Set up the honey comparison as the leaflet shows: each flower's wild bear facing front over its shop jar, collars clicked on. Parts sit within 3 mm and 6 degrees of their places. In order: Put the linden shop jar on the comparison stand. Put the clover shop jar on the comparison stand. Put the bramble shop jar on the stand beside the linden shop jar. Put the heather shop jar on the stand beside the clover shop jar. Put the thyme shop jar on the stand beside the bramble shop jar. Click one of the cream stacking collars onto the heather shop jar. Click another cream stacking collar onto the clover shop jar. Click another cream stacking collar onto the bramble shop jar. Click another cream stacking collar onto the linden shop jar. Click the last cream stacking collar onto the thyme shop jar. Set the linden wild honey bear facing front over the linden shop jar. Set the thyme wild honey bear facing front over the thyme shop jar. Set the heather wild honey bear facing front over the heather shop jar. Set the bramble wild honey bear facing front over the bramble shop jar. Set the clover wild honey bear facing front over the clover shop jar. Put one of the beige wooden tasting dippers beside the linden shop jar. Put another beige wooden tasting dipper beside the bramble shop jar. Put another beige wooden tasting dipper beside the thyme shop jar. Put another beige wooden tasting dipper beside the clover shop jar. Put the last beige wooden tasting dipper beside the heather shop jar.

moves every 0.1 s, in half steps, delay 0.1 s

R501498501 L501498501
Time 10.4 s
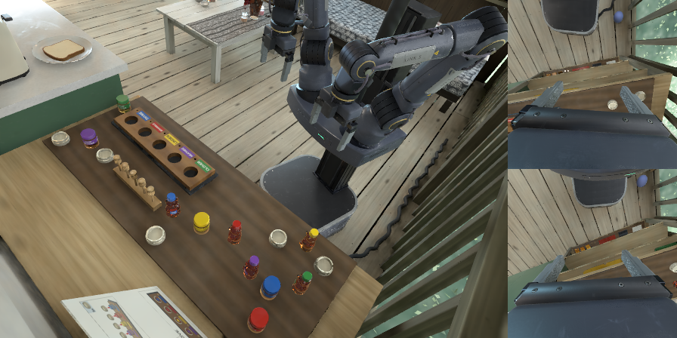C549 R536635477500600500553500415110e562564550 L572640409500600500553500415110e647565428

B503498502
B512494508
B524488517
B536482526
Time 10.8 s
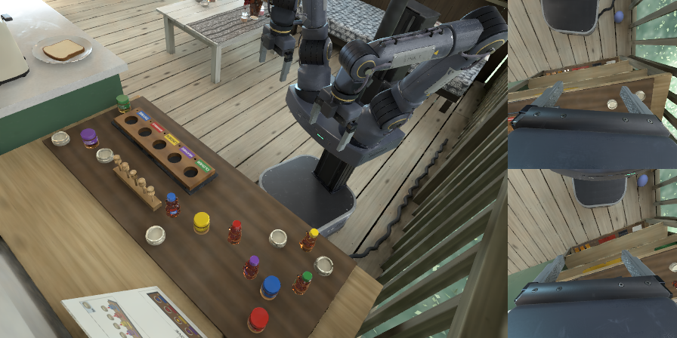C549 R534635475500600500555500416110e560564549 L571640408500600500554500416110e645565428

B545477532
B553474537
B558471541
B559471542
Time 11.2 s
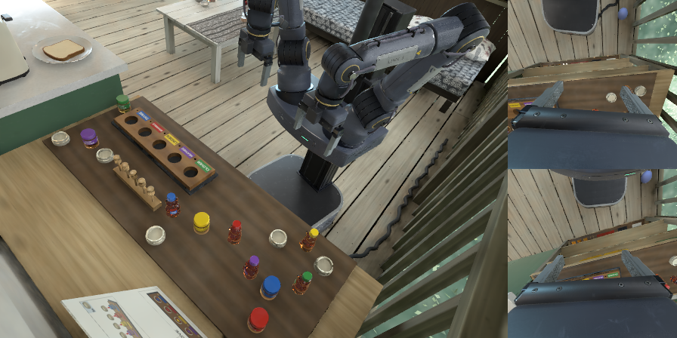C549 R519635466500600500561500421110e537564541 L561640402500600500561500421110e633565428

B560471543
B555474539
B550475536
B540480528
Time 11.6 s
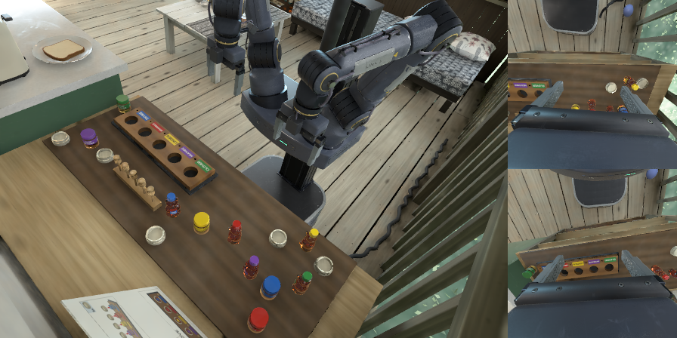C549 R495635448500600500571500430110e507564526 L545640390500600500571500429110e615565426

B530485521
B518491513
hold
hold
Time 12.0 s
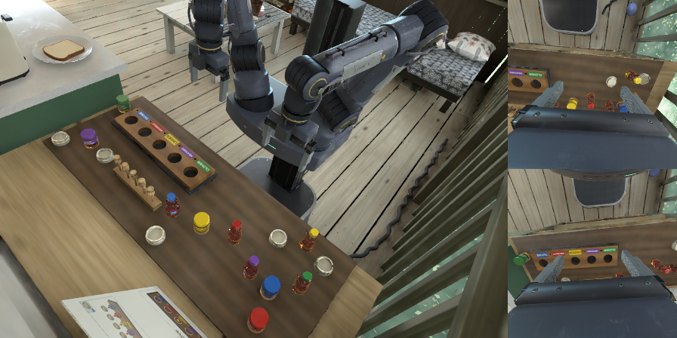C549 R486635440500600500575500434110e491564518 L540640384500600500575500433110e607565424

hold
hold
R497502499
hold
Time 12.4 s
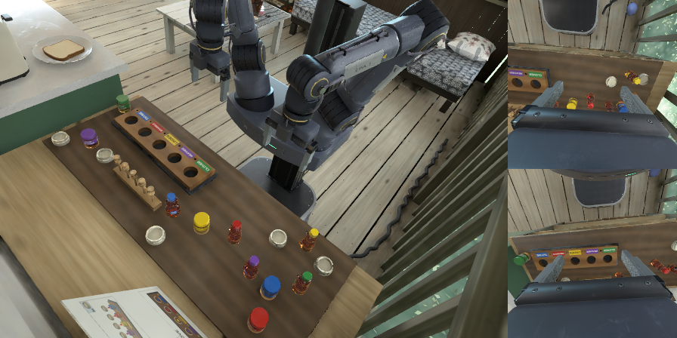C549 R487635440500600500575500434110e491564517 L540640385500600500574500433110e606565424

hold
hold
R494500506 L491498496
R481502511500500500460 L476500490500500500460
R456508525500500500460 L448504477500500500460
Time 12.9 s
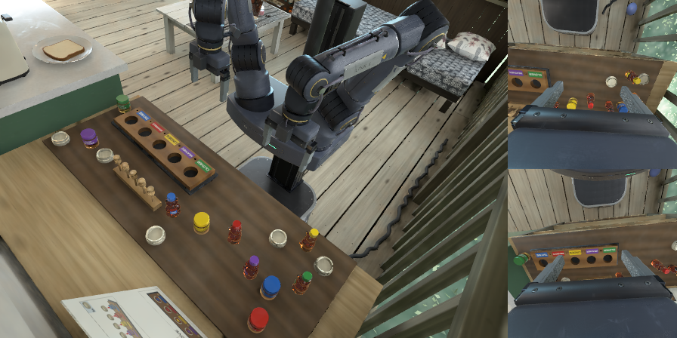C549 R487635440500600500575500434110e491564517 L540640385500600500574500433110e606565423

R433516536500500500460 L422512464500500500460
R415528545500500500460 L406536456
R407538550500500500470 L401562455
R401548553 L397584452498498501466
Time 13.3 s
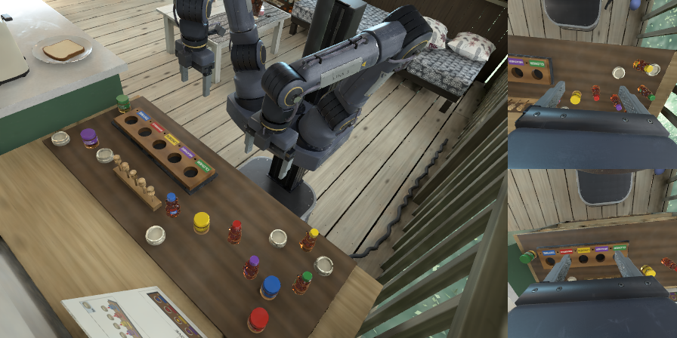C549 R476638445500600500575500434085e490565521 L528642379500600501575500433103e592567415

R402552551 L399592451
R404554550 L402594452
R405554551 L405594455
R403556552 L418592461
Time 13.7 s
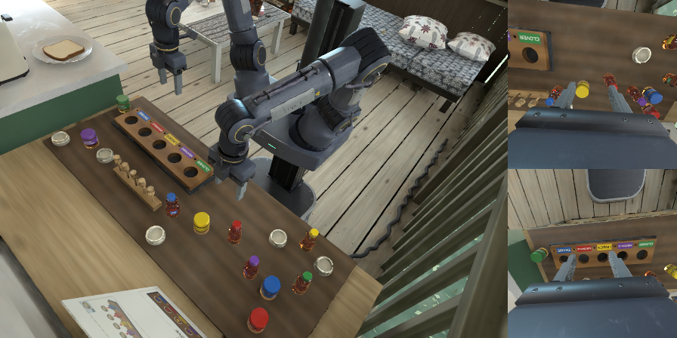C549 R453649456501600500575499434062e488566522 L504661367501600501575500434062e569578402

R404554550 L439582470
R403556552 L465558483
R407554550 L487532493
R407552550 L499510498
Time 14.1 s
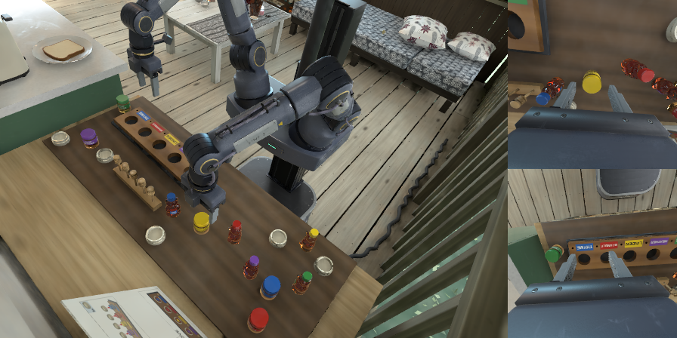C549 R433661467501600500575499434062e481568518 L491678361501600501575500434062e554591396

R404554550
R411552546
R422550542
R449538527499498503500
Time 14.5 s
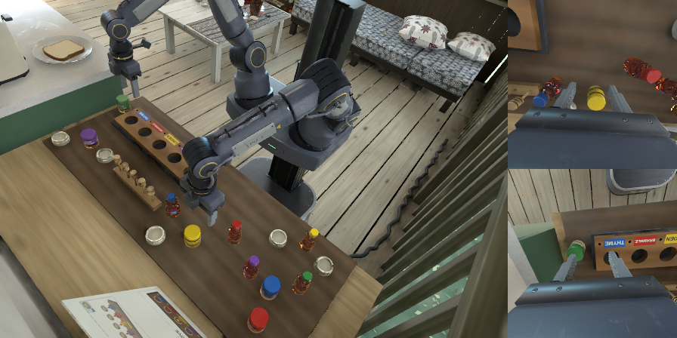C549 R413673477501600500575499434062e470574513 L490680361500600500575500434062e554591396

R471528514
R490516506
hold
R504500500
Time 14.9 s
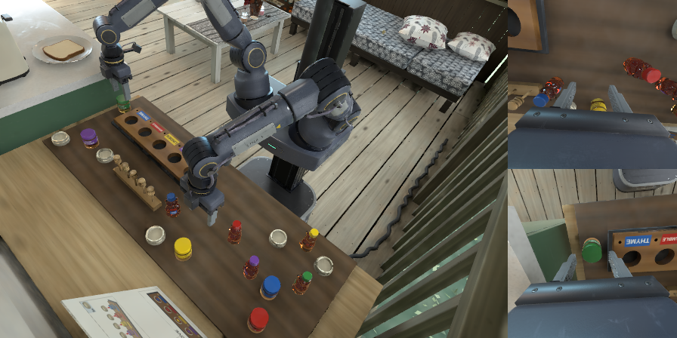C549 R405679481500600500575500434062e465579511 L490680361500600500575500434062e554591396

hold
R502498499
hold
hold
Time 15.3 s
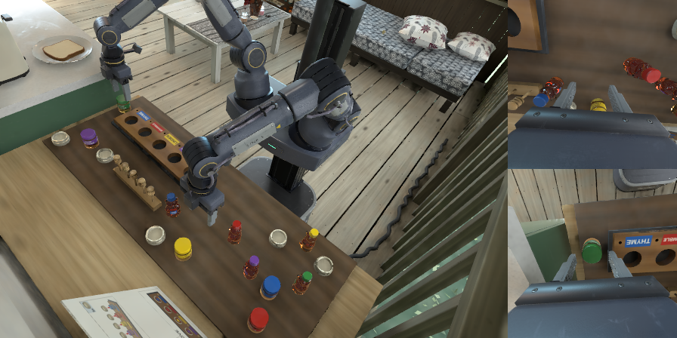C549 R405680481500600500575500434062e465579511 L490680361500600500575500434062e554591396

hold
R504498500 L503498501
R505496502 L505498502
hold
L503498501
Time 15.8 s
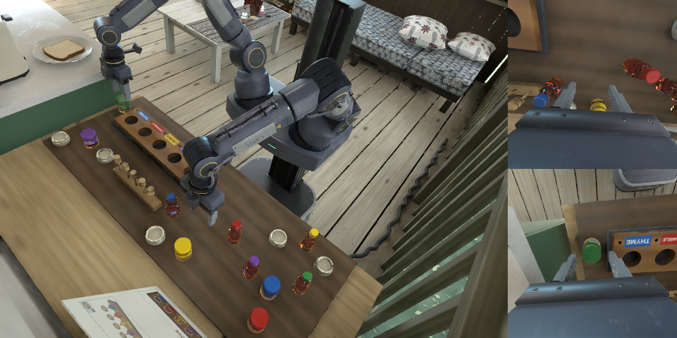C549 R406679481500600500575500434062e465578511 L491680361500600500575500434062e554591396

hold
hold
L497484490
L491472475
L476476445
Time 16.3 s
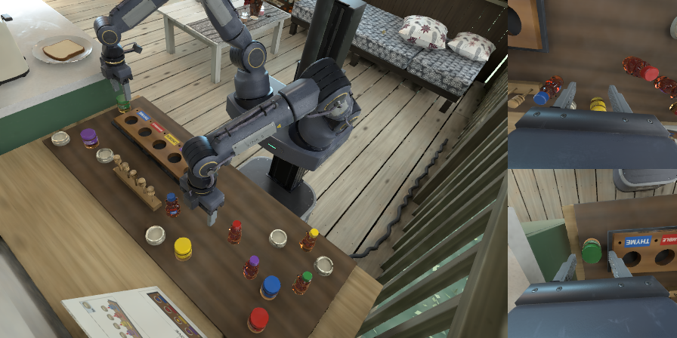C549 R406679481500600500575500434062e465578511 L490678359500600500575500434062e554591396

L463490422
L460502417
L467508429
R503498501 L483516457
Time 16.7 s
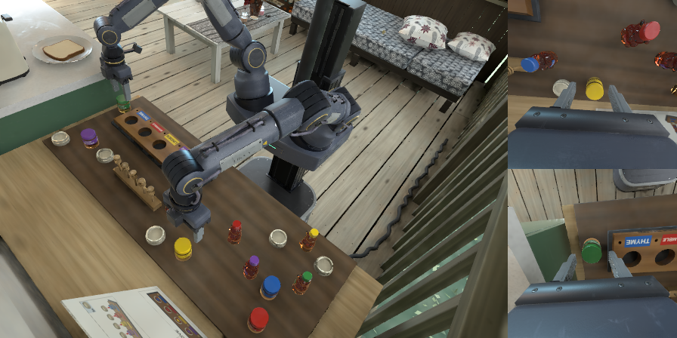C549 R406680481500600500575500434062e465578511 L482676344500600501575500434062e546603391

L495518482
L500512496
hold
hold
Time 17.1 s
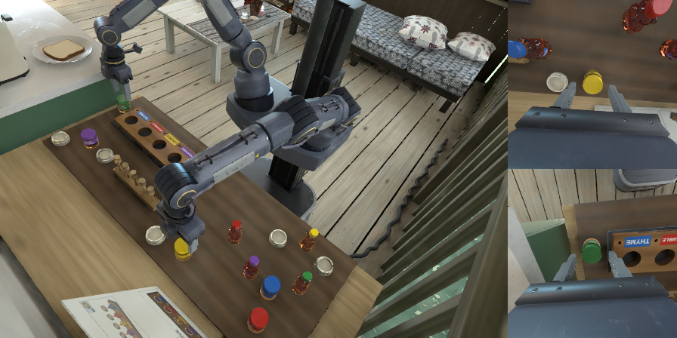C549 R406680481500600500575500434062e465578511 L480679341500600500575500434062e542612389

hold
L503518501
L503538498
L503548498
L503538501
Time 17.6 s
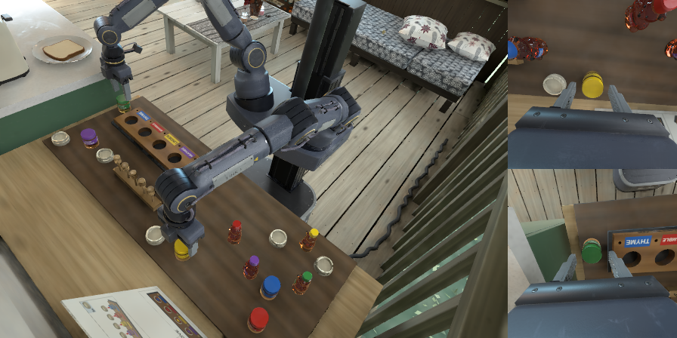C549 R406680481500600500575500434062e465578511 L481684340500600500575500434062e541613389

L504526503
L503512501
L503504501
hold
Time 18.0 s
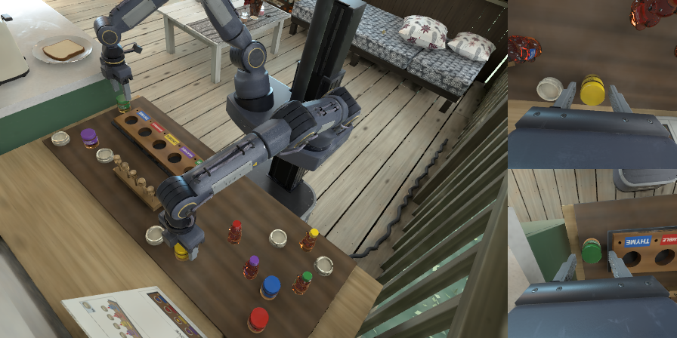C549 R406680481500600500575500434062e465578511 L481689340500600500575500434062e541615388

L503498501500500500472
hold
L503500501
hold
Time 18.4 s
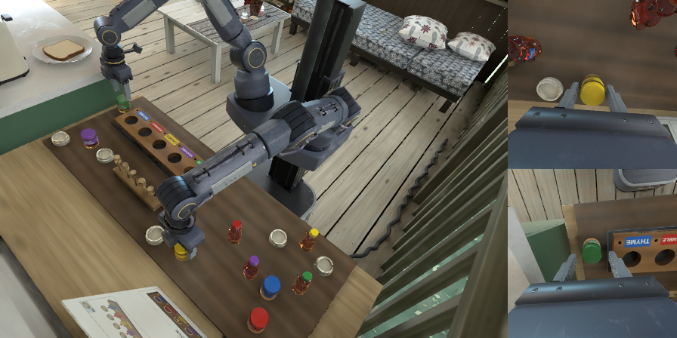C549 R406680481500600500575500434062e465578511 L481689340500600500575500434045e541615388

hold
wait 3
L503482501
L503460501
L501426502
